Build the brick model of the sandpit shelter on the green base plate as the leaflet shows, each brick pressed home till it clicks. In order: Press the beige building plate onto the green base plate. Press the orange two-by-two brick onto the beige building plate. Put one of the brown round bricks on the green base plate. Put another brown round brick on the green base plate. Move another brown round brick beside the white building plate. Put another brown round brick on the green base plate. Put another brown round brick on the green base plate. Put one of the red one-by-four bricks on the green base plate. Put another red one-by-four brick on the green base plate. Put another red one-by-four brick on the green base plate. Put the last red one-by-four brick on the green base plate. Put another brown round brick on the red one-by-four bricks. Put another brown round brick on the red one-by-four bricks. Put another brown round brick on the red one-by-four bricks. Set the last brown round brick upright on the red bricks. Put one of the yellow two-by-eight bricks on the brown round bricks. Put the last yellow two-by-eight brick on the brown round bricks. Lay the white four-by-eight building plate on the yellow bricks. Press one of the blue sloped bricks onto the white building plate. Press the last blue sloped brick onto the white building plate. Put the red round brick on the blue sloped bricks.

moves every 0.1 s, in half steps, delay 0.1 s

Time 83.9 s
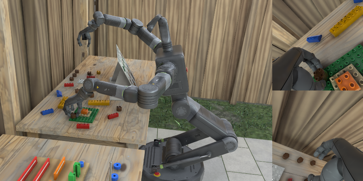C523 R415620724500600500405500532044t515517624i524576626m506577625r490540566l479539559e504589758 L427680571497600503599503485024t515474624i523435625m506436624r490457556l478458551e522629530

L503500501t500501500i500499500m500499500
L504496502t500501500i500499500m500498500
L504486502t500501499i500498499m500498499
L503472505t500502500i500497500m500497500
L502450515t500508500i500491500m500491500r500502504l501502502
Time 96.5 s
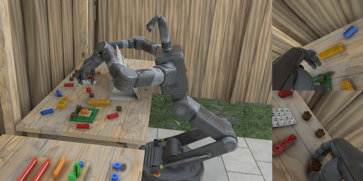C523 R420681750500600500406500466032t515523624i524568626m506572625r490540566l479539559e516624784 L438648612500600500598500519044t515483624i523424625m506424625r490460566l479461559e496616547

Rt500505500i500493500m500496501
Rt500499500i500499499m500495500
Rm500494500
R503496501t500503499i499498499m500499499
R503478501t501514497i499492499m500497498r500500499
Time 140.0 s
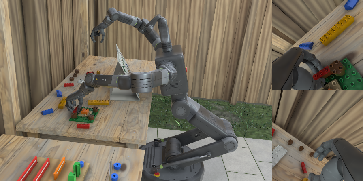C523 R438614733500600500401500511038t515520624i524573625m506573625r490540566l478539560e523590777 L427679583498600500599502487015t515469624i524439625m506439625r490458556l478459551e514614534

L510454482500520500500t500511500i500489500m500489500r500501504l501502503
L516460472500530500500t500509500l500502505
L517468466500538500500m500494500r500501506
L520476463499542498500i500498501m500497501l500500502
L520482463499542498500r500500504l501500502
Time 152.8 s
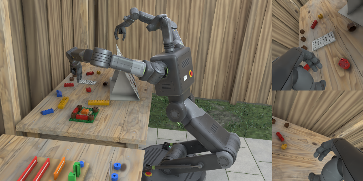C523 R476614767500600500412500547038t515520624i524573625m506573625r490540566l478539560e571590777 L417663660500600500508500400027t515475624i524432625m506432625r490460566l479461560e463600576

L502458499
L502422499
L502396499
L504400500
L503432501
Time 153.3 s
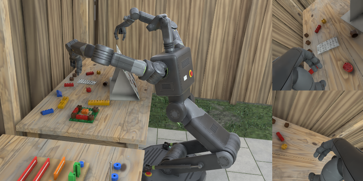C523 R477614767500600500412500547038t515520624i524573625m506573625r490540566l478539560e571590777 L417648660500600500508500400027t515475624i524432625m506432625r490460566l479461560e465596576

L503472501
hold
hold
hold
L503496498
L499494491
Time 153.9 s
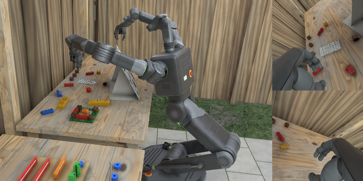C523 R476614768500600500412500547038t515520624i524573625m506573625r490540566l478539560e571590777 L417643660500600500508500400027t515475624i524432625m506432625r490460566l479461560e466593577

L493490481499496503500
L488484468498494504500
L485478451497490507500
L481474437497488507500e522488471
L477468423496484509500
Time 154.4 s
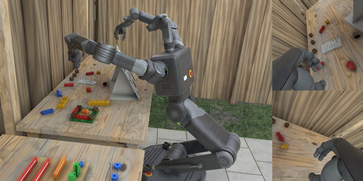C523 R476614768500600500412500547038t515520624i524573625m506573625r490540566l478539560e571590777 L415640655498600499511499401027t515475624i524432625m506432625r490460566l479461560e468593573

L477464411495482508500
L479464398495480508500e533500450
L482468387495480508500e538500447
L484468379496478509500e544506441
L491474375497476507500e544514441
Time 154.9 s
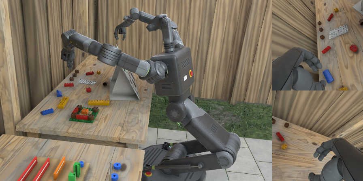C523 R476614767500600500412500547038t515520624i524573625m506573625r490540566l478539560e571590777 L409633632492600495526497404027t515475624i524432625m506432625r490460566l479461560e476592562

L496482372499474505500e545524438
L502490373499474503500e544532441
L506500380503476501500e542542445
L511512389503478498500e538552450
L514524401505480497500e534556455
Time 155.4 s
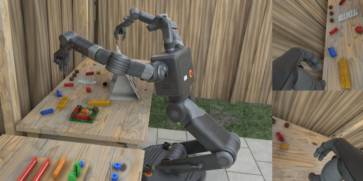C523 R477614767500600500412500547038t515520624i524573625m506573625r490540566l478539560e571590777 L408630602489599493545499411027t515475624i524432625m506432625r490460566l479461560e487599547

L516532416506482494500
L515540435508484493500
L512546453507488491500e505574481
L510550473507492491500e499568491
L508548490507496491500e493566500
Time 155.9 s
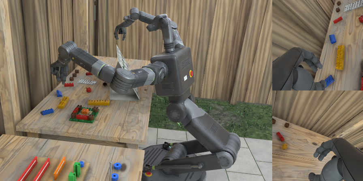C523 R476614767500600500412500547038t515520624i524573625m506573625r490540566l478539560e571590777 L410639583494600498558502418027t515475624i524432625m506432625r490460566l479461560e492617538

Re499502503 L506548510507500491500e483568507
L501542525505502492500e474560515
L497532539502504496500e473556521
L498526548502506496500e463552529
L498516555501508497500e462546534
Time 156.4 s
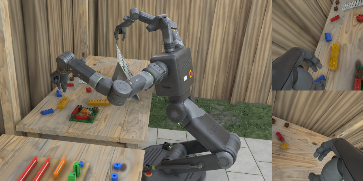C523 R476614767500600500412500547038t515520624i524573625m506573625r490540566l478539560e571591777 L410650586501600503558502419027t515475624i524432625m506432625r490460566l479461560e488632540

L495510559499510498500e458538539
L495502561498510501500e458530539
L494498560498510501500e461520537
L496494556498510501500e465514535
L496488549498508501500e470506532
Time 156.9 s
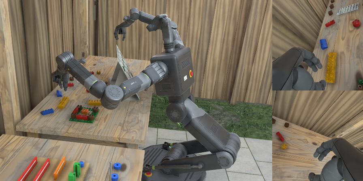C523 R476614767500600500412500547038t515520624i524573625m506573625r490540566l478539560e571590777 L409653600502600503552501414027t515475624i524432625m506432625r490460566l479461560e479641548

L499488542498506504500e473508530
L499488538498506504500e477506528
L501490530e481506523
L500492519498504501500e488500514
L502494511
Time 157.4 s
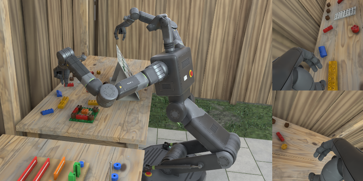C523 R476614767500600500412500547038t515520624i524573625m506573625r490540566l478539560e571590777 L408651610500600501547500412027t515475624i524432625m506432625r490460566l479461560e473642555

hold
hold
hold
hold
L500490516t500505500i500495500m500495500
L495482535500502500500
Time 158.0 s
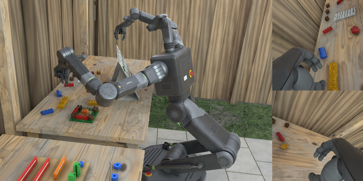C523 R476614767500600500412500547038t515520624i524573625m506573625r490540566l478539560e571590777 L407650611500600500546500411027t515475624i524432625m506432625r490460566l479461560e473642555

L491482563500506500500
L487486584500508500500
L484494602498508501500
L484498610499508503500
L484504614501510502500
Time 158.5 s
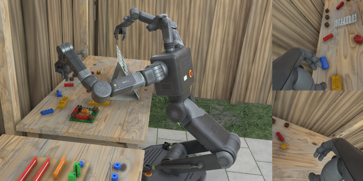C523 R476614767500600500412500547038t515520624i524573625m506573625r490540566l478539560e571590777 L405648627501600500542500409037t515479624i524427625m506427625r490460566l479461560e464643568

L484508614501510502500
L481514613500510500500
L482518611500508500500
L483524608501508502500
L484528607501508502500
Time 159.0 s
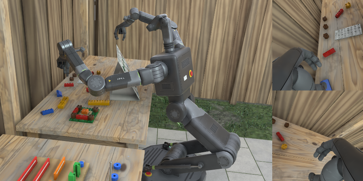C523 R476614768500600500412500547038t515520624i524573625m506573625r490540566l478539560e571590777 L400651654501600499535499406037t515479624i524427625m506427625r490460566l479461560e456643589

L483538605499510503500
L485546600501508502500
L487556584501508502500
L489560564
L495556538
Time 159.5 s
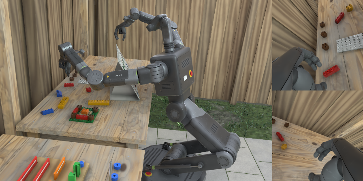C523 R477614768500600500412500547038t515520624i524573625m506573625r490540566l478539560e571590777 L396661679500600500528500404037t515479624i524427625m506427625r490460566l479461560e454643609

L498548520501502502500
L500526504
hold
hold
hold
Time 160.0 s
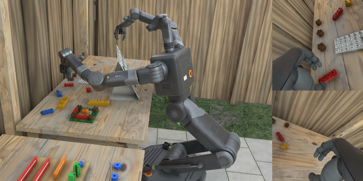C523 R477614768500600500412500547038t515520624i524573625m506573625r490540566l478539560e571590777 L395671684499600500526500403037t515479624i524427625m506427625r490460566l479461560e455646613

L502498499
L502510499t500495500i500504500m500505500
L503528501
L504542500i500504500m500505500
L503542501t500496500i500504500m500505500
L502532499m500505500
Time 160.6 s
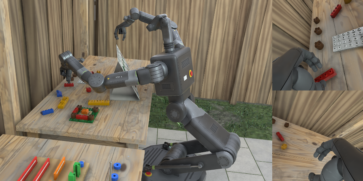C523 R477614768500600500412500547038t515520624i524573625m506573625r490540566l478539560e571590777 L395677685500600500526500403027t515475624i524432625m506432625r490460566l479461560e455649613

L501520497t500497500i500504500m500505500
L503510498t500496500i500504500m500505500
Li500504500m500505500
L502498499t500496500i500504500m500505500
Lt500496500i500504500m500505500
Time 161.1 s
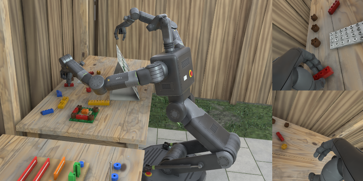C523 R477614768500600500412500547038t515520624i524573625m506573625r490540566l478539560e571590777 L395681685499600500526500403015t516469624i524438625m506440625r490460566l479461560e456652612

Lt499501500i500504500m501500500
Li500504501m500499500
Lt500493498i499501499m500504498
Lt502483495i499504498m499508497r500500498l500500498
L502488496t503476492i498507496m499511495r500500497
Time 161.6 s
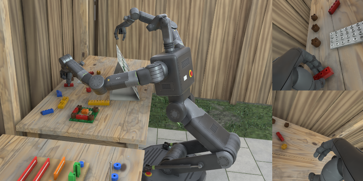C523 R477614768500600500412500547038t515520624i524573625m506573625r490540566l478539560e571590777 L395681685499600500526500403012t515469624i524441625m506442625r490460566l479461560e456652613

L505468492t502477492i498510496m499512495l501500497e494482494
L514454473500502500500r500500497
L528452446500506500500t502479492r500500497l501499498
L545462420499510498500l500500498
L554470403501512497500r499500497l500500498
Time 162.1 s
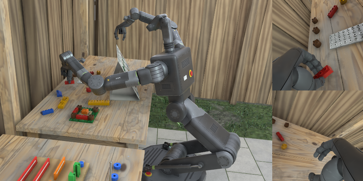C523 R477614768500600500412500547038t515520624i524573625m506573625r490540566l478539560e571590777 L398673678499600500524500403010t516467624i523441625m506442626r491460561l479460556e456650607

L559476395502514499500
L561482392500514500500t501479492m499512494r500499497l500499498
L564486392499514498500
L563488391499514498500r500499498l500499498
L561490392499514498500
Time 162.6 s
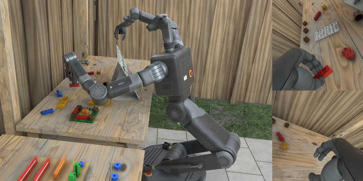C523 R477614767500600500412500547038t515520624i524573625m506573625r490540566l478539560e571590777 L412669653499600500513500401010t516467624i523440625m505442626r490459558l479459553e461654583

L560492393499514498500e549488399
L562496393499514498500r500499499l500499499
L561498392501514497500
L562500393502514499500
L559500395502514499500r499498500
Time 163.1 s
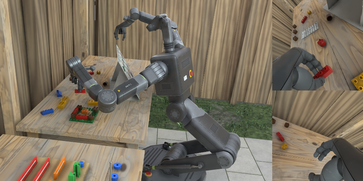C523 R476614767500600500412500547038t515520624i524573625m506573625r490540566l478539560e571590777 L427668627500600500502500400010t516467624i523440625m505442626r490458556l478458551e474651558

L555502405500514500500e580406408
L546502421499512498500e575362423
L539504437499510498500e565330450
L535506442499508498500e554340477
L532512444500506500500e548394488
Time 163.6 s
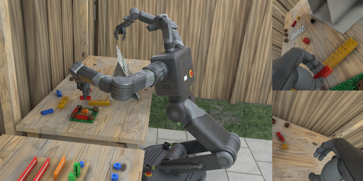C523 R476614767500600500412500547038t515520624i524573625m506573625r490540566l478539560e571590777 L438669607500600500492500400010t516467624i523440625m505442626r490457556l478458551e492624537

L531526447500504500500e539444491
L522534463500504500500
L512532481t500479493
L505522497
hold
